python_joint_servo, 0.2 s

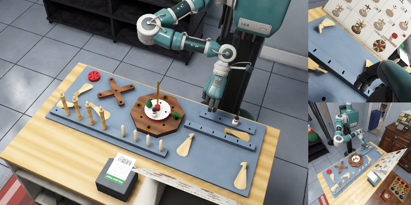R joints 75 38 -100 135 30 -92 98, 412 -33 906, 4 -3 -100, 100 3 4, 32, tips 15 23 124, 23 70 125, 6 70 126, -10 40 66, -21 39 59. Torso joints 706. Base. Camera 1282 65 1948, -58 -25 -78, -40 92 1
arm.servo_j([1.312, 0.669, -1.739, 2.361, 0.519, -1.613, 1.704])
arm.gripper.move(0.032)
arm.move_thumb(0.015, 0.023, 0.124)
arm.move_index(0.023, 0.070, 0.125)
arm.move_middle(0.006, 0.070, 0.126)
arm.move_ring(-0.010, 0.040, 0.066)
arm.move_little(-0.021, 0.039, 0.059)
torso.move(0.706)
base.move(0.000, 0.000, 0.000)

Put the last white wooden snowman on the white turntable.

arm.servo_j([1.291, 0.474, -1.720, 2.275, 0.545, -1.705, 1.781])
arm.gripper.move(0.031)
